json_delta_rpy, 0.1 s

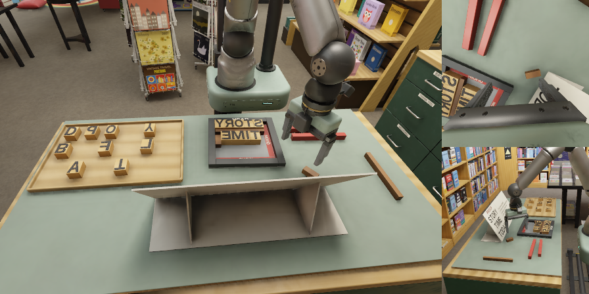R 485 105 79, 0 0 -100, 88 48 0, 101. Camera 897 -152 498, -71 8 -70, 10 100 2

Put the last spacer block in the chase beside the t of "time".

{"arm": {"position": {"x": 5.1, "y": 5.1, "z": -6.4}, "rotation": {"roll": -0.1, "pitch": 0.1, "yaw": 1.3}}}
